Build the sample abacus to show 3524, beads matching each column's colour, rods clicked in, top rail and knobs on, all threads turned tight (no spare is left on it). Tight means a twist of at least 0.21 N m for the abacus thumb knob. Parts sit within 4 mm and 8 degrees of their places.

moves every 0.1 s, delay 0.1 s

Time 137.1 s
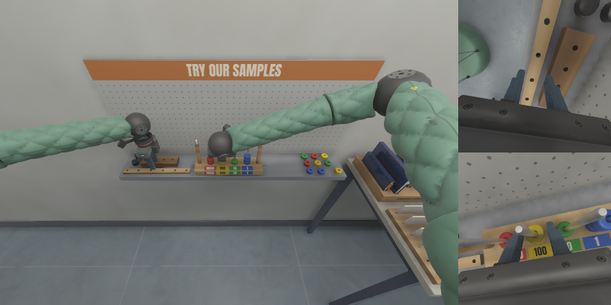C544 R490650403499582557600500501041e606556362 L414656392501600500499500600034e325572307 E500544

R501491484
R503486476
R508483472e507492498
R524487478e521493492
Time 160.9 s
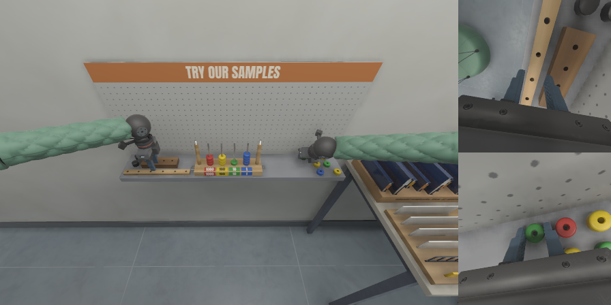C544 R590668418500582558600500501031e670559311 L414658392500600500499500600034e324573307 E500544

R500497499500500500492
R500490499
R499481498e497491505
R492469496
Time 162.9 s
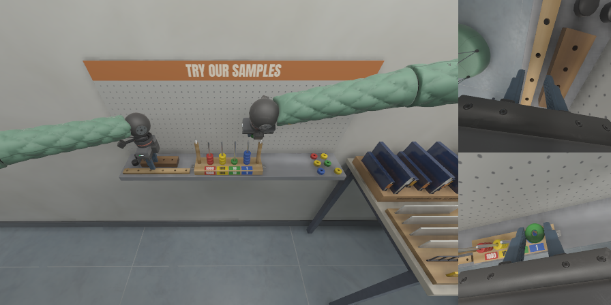C544 R520621403500582558600500501031e639536343 L414656392501600500499500600034e324571307 E500544

R459508497e459509527
R473505498e471508518
R484503498e482506511
R494501498
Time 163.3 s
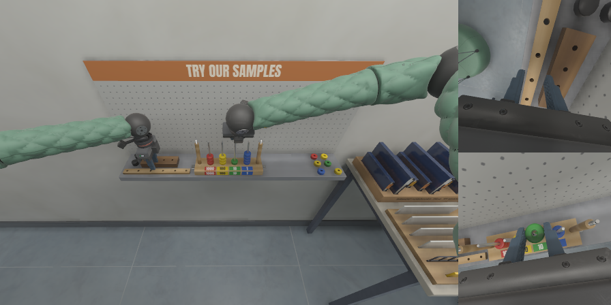C544 R505625402500582558600500501031e624538353 L414656392501600500499500600034e325571307 E500544

hold
hold
hold
hold
hold
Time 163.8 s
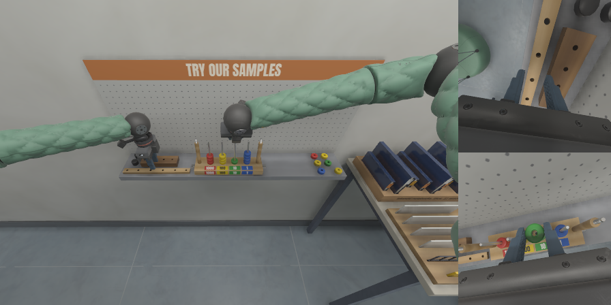C544 R503624402500582558600500501031e622538354 L414656392501600500499500600034e325571307 E500544

hold
R503499499
hold
hold
hold
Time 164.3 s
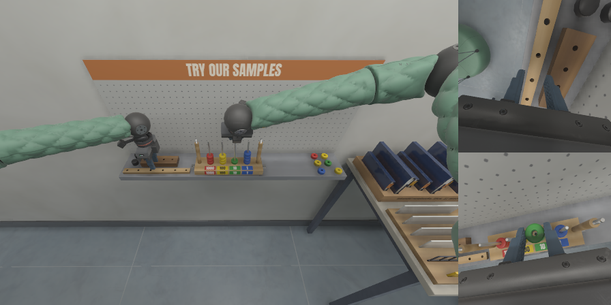C544 R504624403500582558600500501031e622538354 L414656392501600500499500600034e325571307 E500544

R500503499
R500509499
R501515499
R502521499
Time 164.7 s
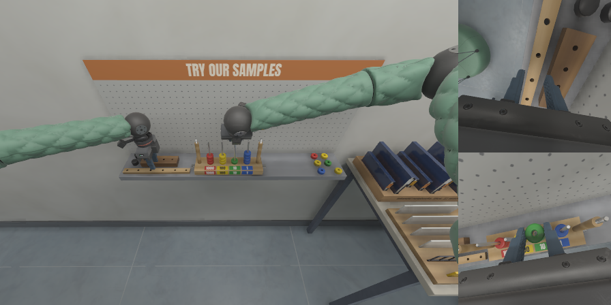C544 R503626403500582558600500501031e622540354 L414656392501600500499500600034e325571307 E500544

R501533499e493521506
R501544498e490527507
R501546498e490531507
R501541499e491529505
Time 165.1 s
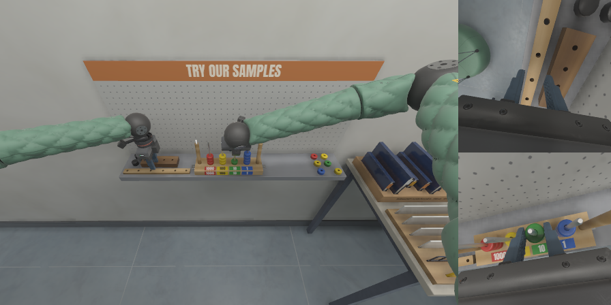C544 R504643402500582558600500501031e620548356 L414656392501600500499500600034e325571307 E500544

R501528499
R501518498499500500510
R501507499
hold
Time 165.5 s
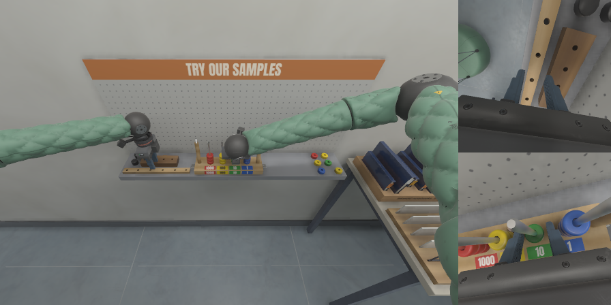C544 R504654402500582557600500501041e618556357 L414655392501600500499500600034e325571307 E500544

hold
R501497498
R500495492
R500491485
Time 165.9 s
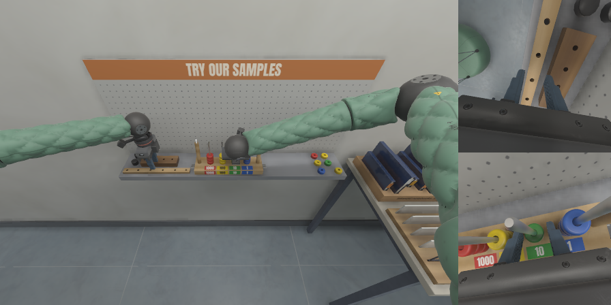C544 R504654402500582557600500501041e618557357 L414655392501600500499500600034e325571307 E500544

R503486476e502495499
R508483471e509491496
R522487478e521495489
R537493489e532497482
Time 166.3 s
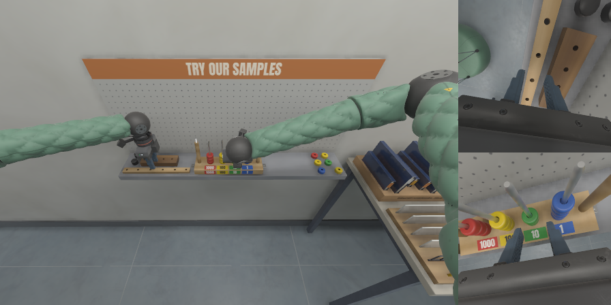C544 R506649392499582557600500501041e621554355 L414656392501600500499500600034e325572306 E500544

R549500496500500500500e540498476
R554499500e543496471
R556499500e544493468
R556499500e544496465
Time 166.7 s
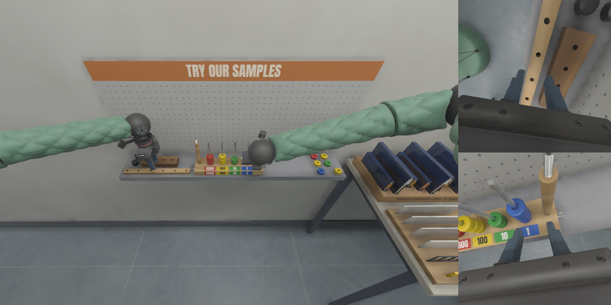C544 R526649391500582557600500501041e637553345 L414656392500600500499500600034e324572307 E500544

R553500502e540499465
R555502505e538498464
R554505508e533498466
R554505510e528498468
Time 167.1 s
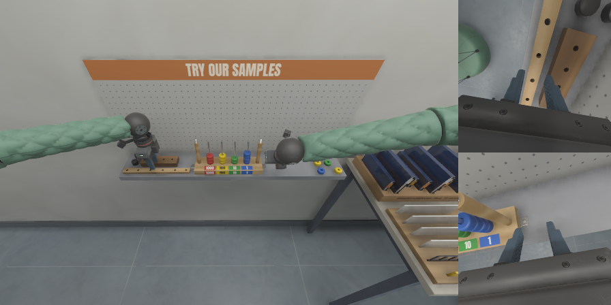C544 R548649393499582557600500501041e656550330 L414656392501600500499500600034e324571307 E500544

R553507511e526500469
R553508512e526509467
R553508512e524514467
R553508512
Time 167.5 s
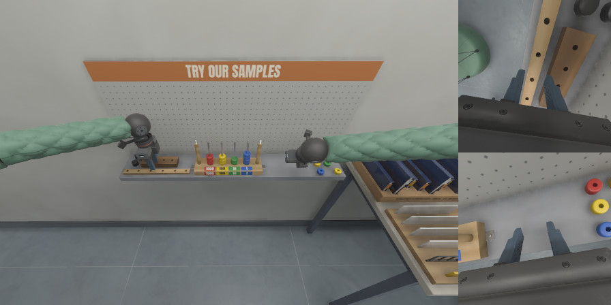C544 R570654399500582557600500501041e668552314 L414657392500600500499500600034e324572307 E500544

R553506512
R551506512e513501478
R547506511e509499484
R538504509e506499489
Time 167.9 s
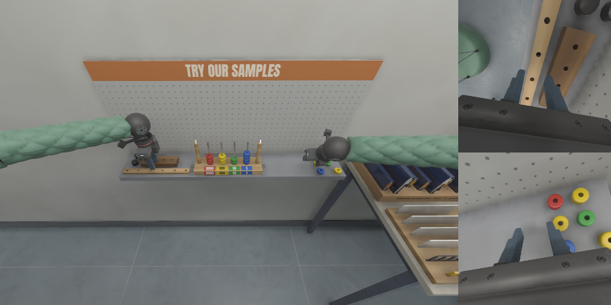C544 R592657404499582557600500501041e677554300 L414656393500600500499500600034e324572307 E500544

R528503506e503501494
R516501503e500501500
R507499501
hold
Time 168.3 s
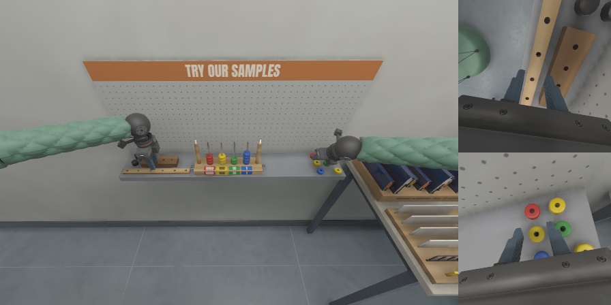C544 R602659407499582557600500501041e680554294 L414656393500600500499500600034e324572307 E500544

hold
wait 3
R498498499
hold
hold
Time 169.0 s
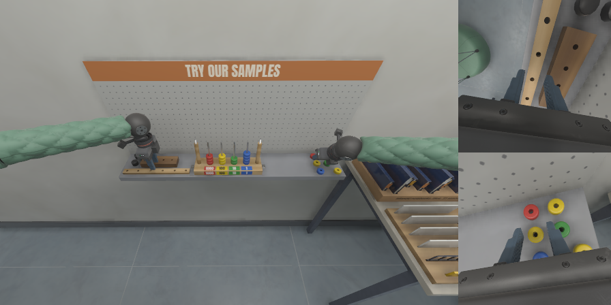C544 R602658407500582557600500501041e680554294 L414656393500600500499500600034e324572307 E500544

R499499499
hold
R499500499
R500507499
R500515499
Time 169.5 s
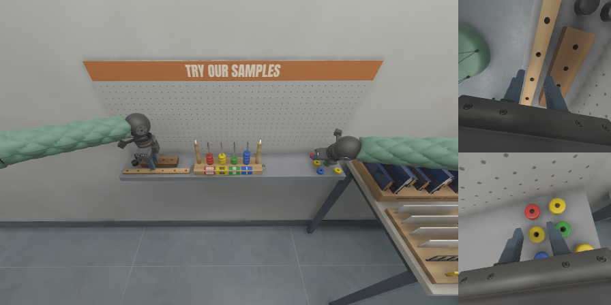C544 R602659407500582557600500501041e680554294 L414656393500600500499500600034e324572307 E500544

R500518499e496518507
R499515498e496516507
R500509498
hold
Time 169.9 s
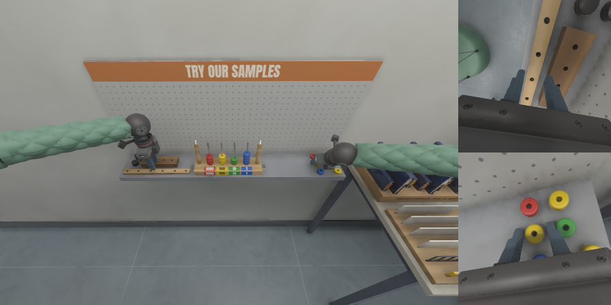C544 R602667407500582557600500501041e679559295 L414656393500600500499500600034e324572307 E500544

hold
R499498499500500500485
hold
hold
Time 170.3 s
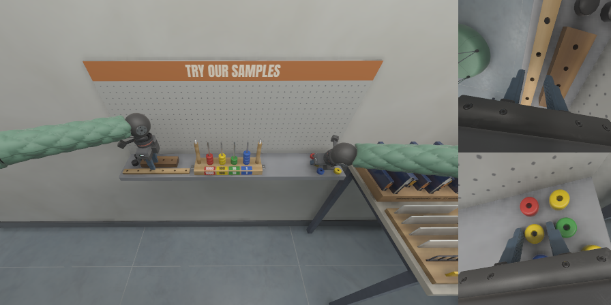C544 R602667407499582557600500501040e679559296 L414656393500600500499500600034e324572307 E500544

hold
R500497499
R500490499501500500492
R499481499
R491471498500500500500
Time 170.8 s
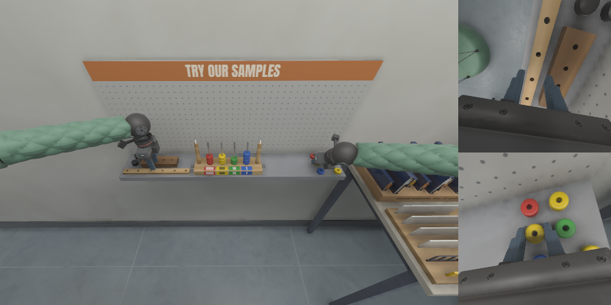C544 R602665407499582557600500501031e679559295 L414656392500600500499500600034e324572307 E500544

R481464497e497488508
R467464497e491488519
R456468498e486492526
R450470498e483494532
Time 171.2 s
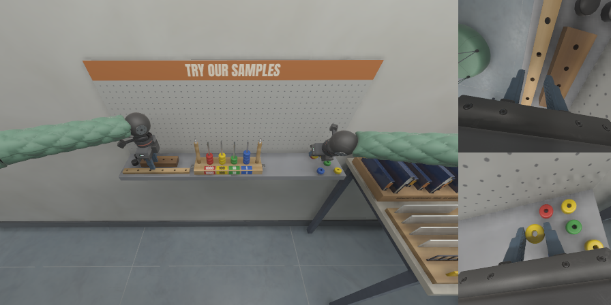C544 R592650407499582558600500501031e679554296 L413656393500600500499500600034e324571308 E500544

R451471497e480493534
R452471496e480490534
R451470496e478490535
R451470497e475489537
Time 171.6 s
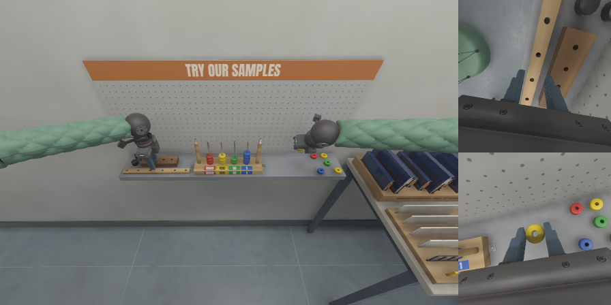C544 R572639405500582557600500501031e673552307 L414657392500600500499500600034e324572307 E500544

R451472496e472489538
R450469497e470487538
R451471497e469487537
R451475497e467489537
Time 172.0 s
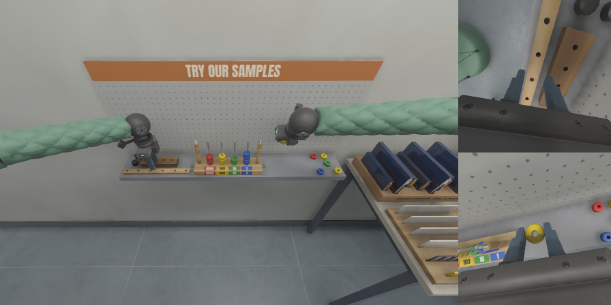C544 R551627404500582557600500501031e663546321 L414656392500600500499500600034e324571307 E500544

R449477497e461490539
R447487497e458496540
R445495497e453501541
R445501498e451503540
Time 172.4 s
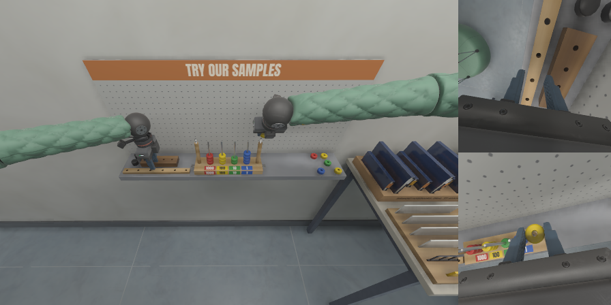C544 R529619403500582557600500501031e649541335 L414656392501600500499500600034e324571307 E500544

R446505498e451506537
R445505498e449508535
R446506497e449509532
R451505498e450508528
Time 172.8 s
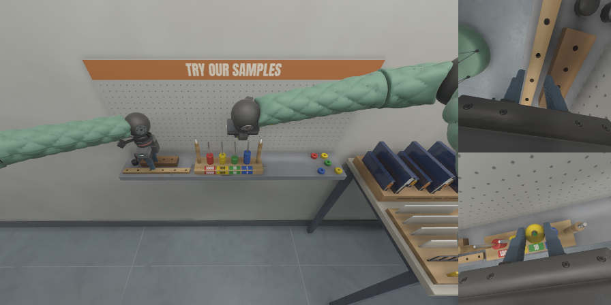C544 R506621403500582557600500501031e629542350 L414656392501600500499500600034e324571307 E500544

R459504498e457508522
R472503498e471508514
R484501498e480507509
R494499499
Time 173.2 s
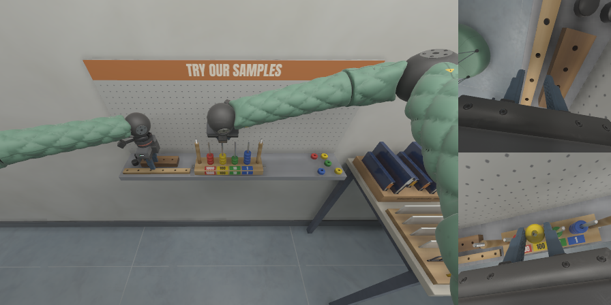C544 R491624402500582557600500501031e613543359 L415656392501600500499500600034e325571307 E500544

hold
R501501498
hold
hold
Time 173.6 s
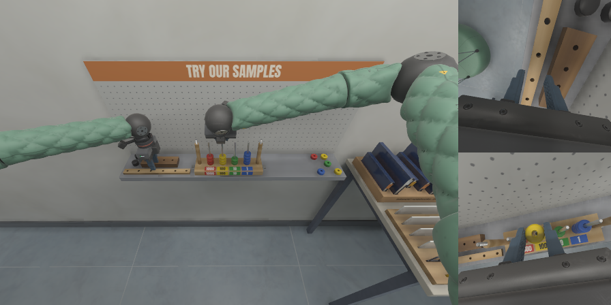C544 R489625402499582557600500501031e611545360 L414657392500600500499500600034e325572307 E500544

hold
R502498499
hold
hold
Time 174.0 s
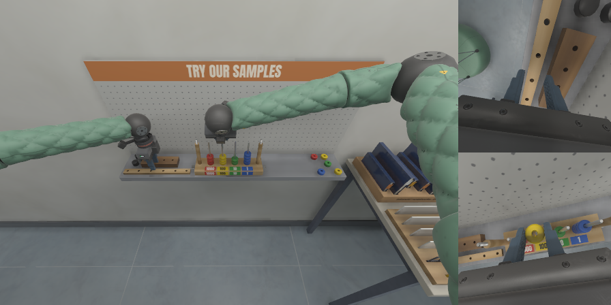C544 R490625402500582557600500501031e611545360 L414657392501600500499500600034e325572307 E500544

R502499498
hold
R501499499
R501500499
R501501499
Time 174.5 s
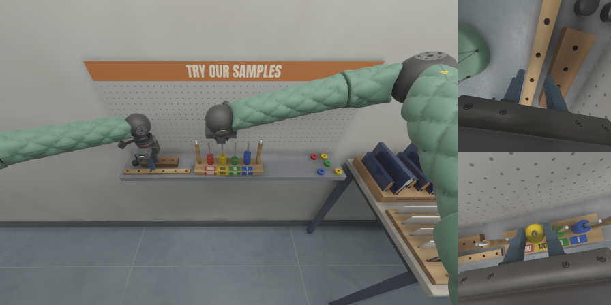C544 R490625402499582557600500501031e611545360 L414657392501600500499500600034e325572307 E500544

R502504499
R502507499
R501514499
R501522499e494517503
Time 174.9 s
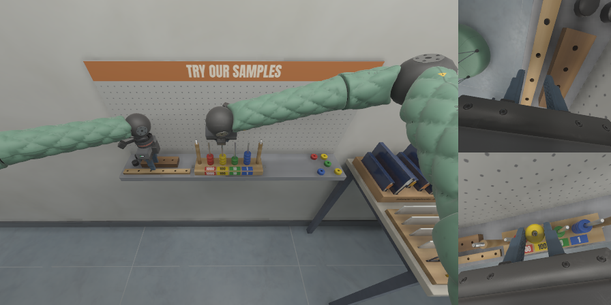C544 R490627402500582557600500501031e611547360 L414657392501600500499500600034e325572307 E500544

R501532499e492521504
R501537499e491523504
R501532499
R502524498
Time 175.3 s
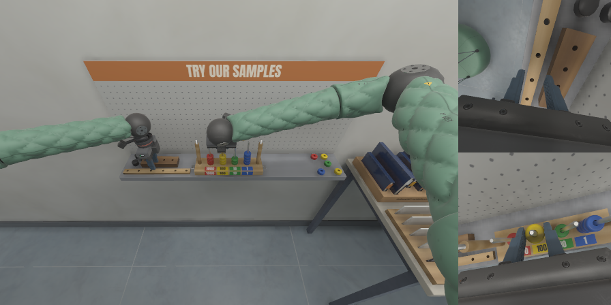C544 R490639403500582557600500501031e609553361 L414656392501600500499500600034e325571307 E500544

R501511499500500500510
hold
hold
hold
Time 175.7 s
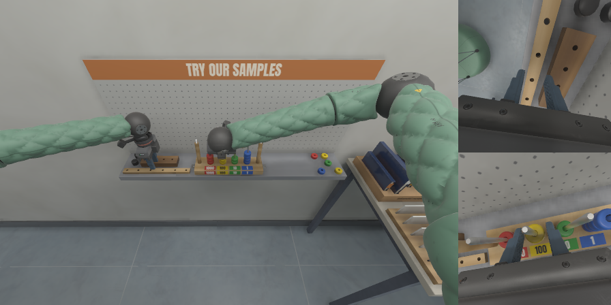C544 R490646402500582557600500501041e608557361 L414655392501600500499500600034e325571307 E500544

R501496495
R501493488
R502488480
R505484472e504494498
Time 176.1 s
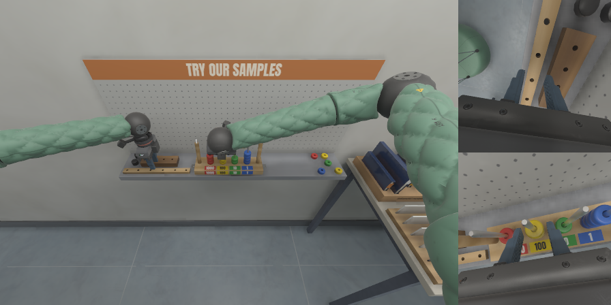C544 R490644399500582557600500501041e609557361 L414656392501600500499500600034e325571307 E500544

R517485474e515492494 Le504502505
R534490484e529493487
R548499493e541499480
R556496499e550495473
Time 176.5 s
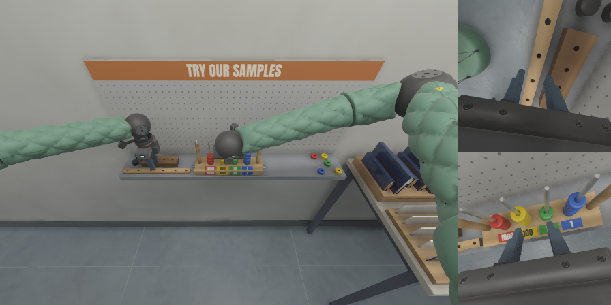C544 R497641391500582557600500501041e616554358 L415657392501600500499500600034e325572307 E500544

R559500499e550498470
R557499499e549497468
R558498500e548495465
R558499500e545498463
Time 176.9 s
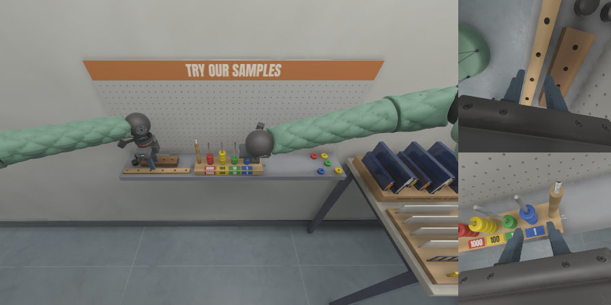C544 R523640391499582557600500501041e638552345 L414656392501600500499500600034e324572307 E500544

R557502503e542501462
R556504506e537501463
R557507510e535500463
R555509514e530501466
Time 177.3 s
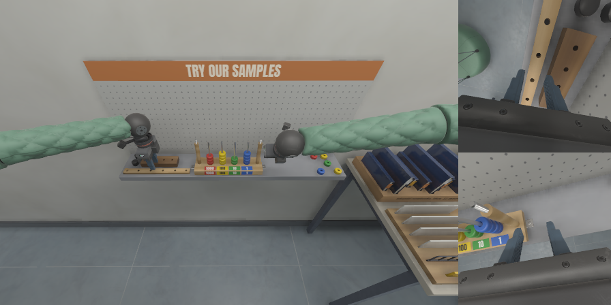C544 R543641393500582557600500501041e657551328 L414656392501600500499500600034e324572307 E500544

R554511517e523502471
R553512518e521502473
R553511518e516503476
R552512518e515504478
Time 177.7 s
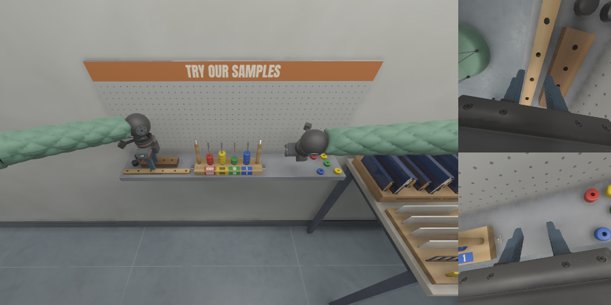C544 R569647401499582557600500501041e669552313 L414657392500600500499500600034e324572307 E500544

R551512518e513505480
R553510519e510502483
R552513517e508503487
R553512518e506502489 Le504501506
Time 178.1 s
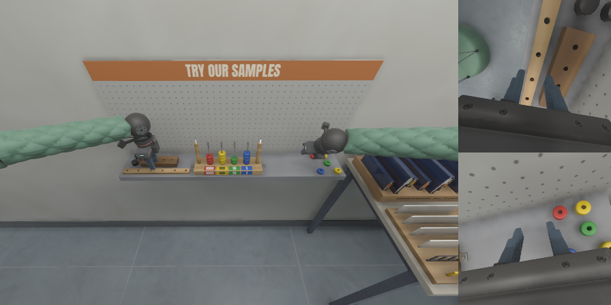C544 R591652410499582557600500501041e675552303 L414656392500600500499500600034e324572307 E500544

R549510517e504501493
R545509516e501502497
R533506511e500500500
R522505507e498502504
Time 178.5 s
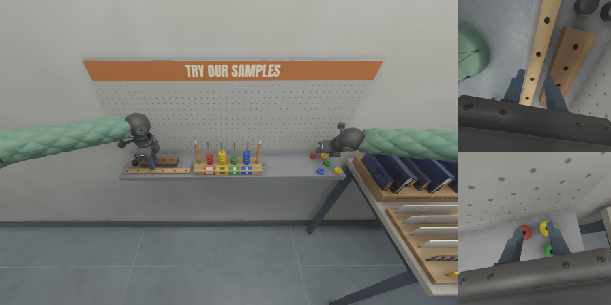C544 R610657417499582557600500501041e679553296 L414656392500600500499500600034e324571307 E500544

R511501503e497501506
hold
R500498499
hold
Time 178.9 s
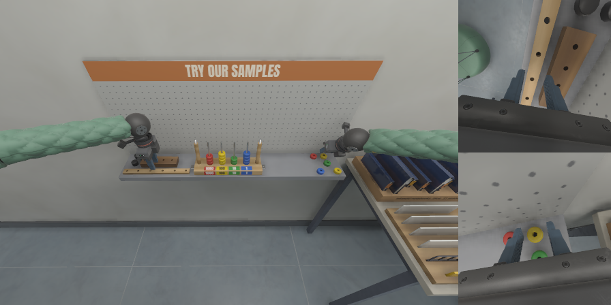C544 R615659419499582557600500501041e679553295 L414656392500600500499500600034e324571307 E500544

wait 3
R498498499
R497498499
hold
hold
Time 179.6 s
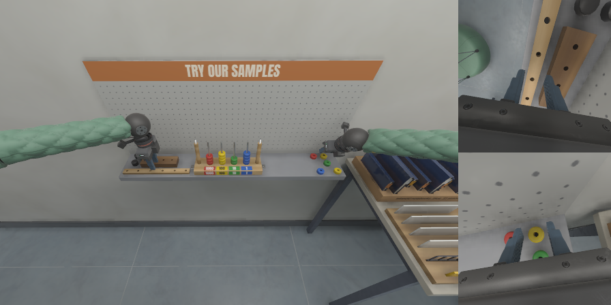C544 R614659419500582557600500501041e679553296 L414656392500600500499500600034e324571307 E500544

hold
R500507499
R500516499
R499518499
R499514499
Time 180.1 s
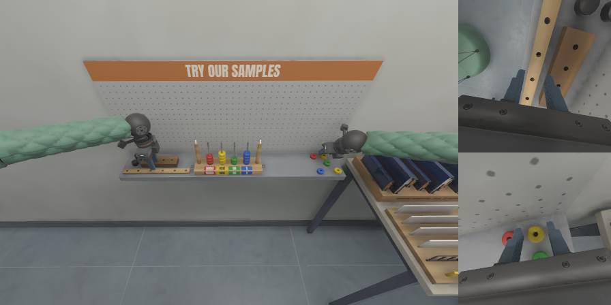C544 R614662419500582557600500501041e679554297 L414656393500600500499500600034e324571307 E500544

R499508499
hold
hold
R500498498500500500485
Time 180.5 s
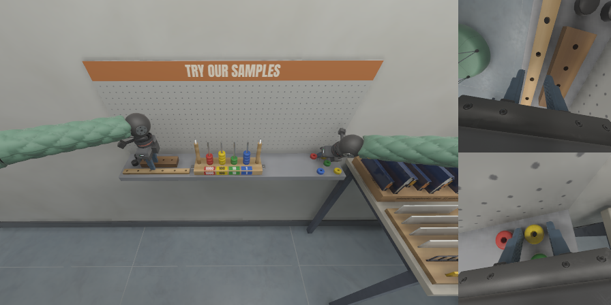C544 R614667419500582557600500501041e678556298 L414656392500600500499500600034e324571307 E500544

hold
hold
hold
R499497499
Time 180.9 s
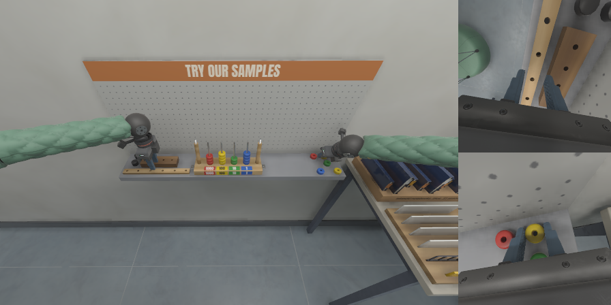C544 R614667419499582557600500501031e678556298 L414656392500600500499500600034e324571307 E500544

R499490499501500500492e497496506
R498481499 Le504505505
R491471497
R481465495e497490505
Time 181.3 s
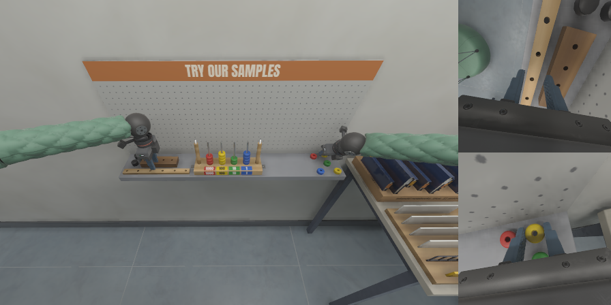C544 R614662419499582558600500501031e678554297 L414656392500600500499500600034e324571307 E500544

R467465493e493488513
R455471492499500500500e489491521
R449474491e487495524
R449475491e485492527
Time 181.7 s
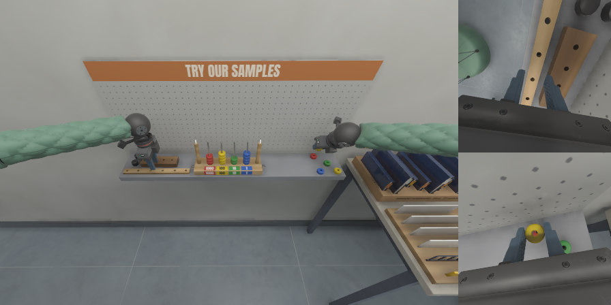C544 R599649416499582557600500501031e678550299 L414656393500600500499500600034e324571308 E500544

R450475490e484493527
R450474490e481491530
R449475489e481493530
R448471490e477490533
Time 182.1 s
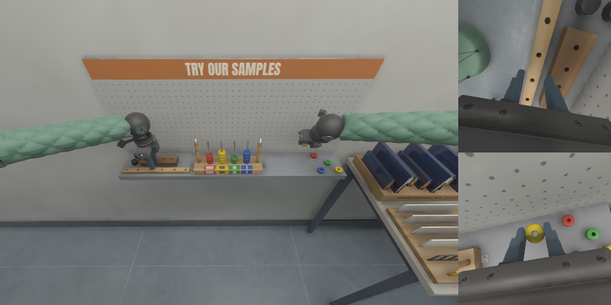C544 R581639412500582557600500501031e673546307 L414655392500600500499500600034e324571307 E500544

R449475490e477489533
R451476490e473491534
R451474491e472488534
R450476490e469489535
